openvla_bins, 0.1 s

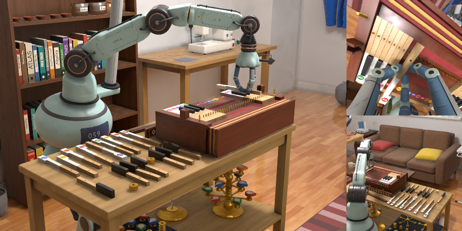R 291 -108 1843, 0 95 30, -68 21 -70, 14, tips 0 -13 148, 13 9 147, -13 9 148. Base. Camera 602, -1 -95 -30

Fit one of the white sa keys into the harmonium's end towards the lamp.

128 128 128 128 128 128 1 128 128 128 128 128 128 128 128 128 128 128 128
